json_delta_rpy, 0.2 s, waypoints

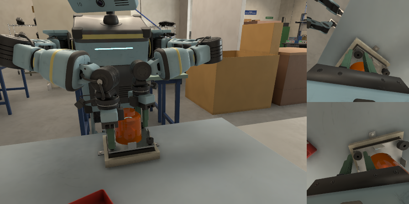R 519 -66 75, 0 0 -100, -100 4 0, 33. L 393 64 74, 0 0 -100, 91 40 0, 33. Base. Camera 1122 -93 404, -91 26 -31, 27 96 -1

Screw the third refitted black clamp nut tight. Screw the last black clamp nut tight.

{"right": {"position": {"x": 0.2, "y": 0.0, "z": 0.0}, "rotation": {"roll": 0.0, "pitch": 0.0, "yaw": 2.8}, "grip": 0.35}, "left": {"position": {"x": 0.4, "y": 0.1, "z": 0.4}, "rotation": {"roll": 0.0, "pitch": 0.0, "yaw": 2.9}, "grip": 0.36}}
